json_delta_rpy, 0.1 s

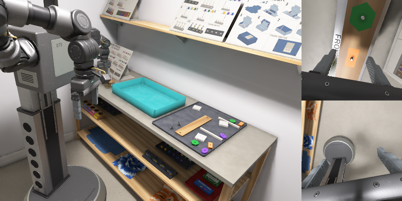R 420 -259 349, 0 0 -100, 13 -99 0, 110. L -143 728 65, 0 0 -100, 56 83 0, 68. Base. Camera 852 -815 733, -29 85 -44, 93 37 9

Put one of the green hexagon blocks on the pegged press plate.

{"left": {"position": {"x": 3.5, "y": -1.5, "z": 17.2}}}
